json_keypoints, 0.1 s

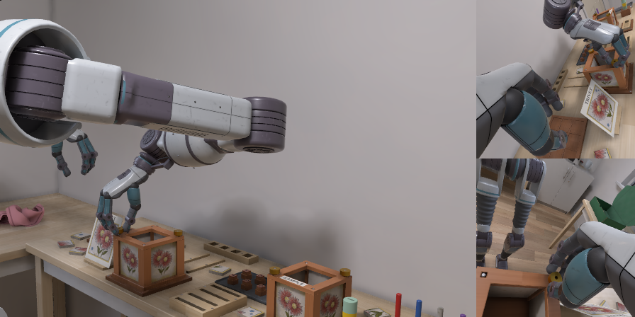R 461 -10 153, -2 0 -100, -79 62 1, 11, tips 20 43 152, 35 74 154, 9 75 154. L 569 255 265, 7 -16 -98, -41 89 -17, 36, tips 22 -30 153, 34 -87 155, 9 -86 154. Base. Camera -804 -1088 652, 86 48 -18, 49 -87 2
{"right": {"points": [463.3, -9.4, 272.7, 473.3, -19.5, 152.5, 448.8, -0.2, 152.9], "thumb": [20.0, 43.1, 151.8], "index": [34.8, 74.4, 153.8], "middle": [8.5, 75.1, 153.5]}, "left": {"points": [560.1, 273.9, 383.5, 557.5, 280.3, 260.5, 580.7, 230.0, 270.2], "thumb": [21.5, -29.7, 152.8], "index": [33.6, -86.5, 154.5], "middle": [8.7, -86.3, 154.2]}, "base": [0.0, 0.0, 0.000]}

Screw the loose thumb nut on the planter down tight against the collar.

{"right": {"points": [460.2, -13.3, 273.3, 463.4, -19.7, 153.1, 454.1, -2.1, 153.6], "thumb": [24.9, 71.0, 140.5], "index": [31.6, 61.0, 148.8], "middle": [7.6, 61.0, 147.3]}, "left": {"points": [560.0, 273.7, 383.6, 557.2, 280.3, 260.5, 580.5, 229.9, 270.2], "thumb": [21.7, -29.9, 153.0], "index": [33.6, -85.9, 154.6], "middle": [8.7, -86.5, 154.3]}}
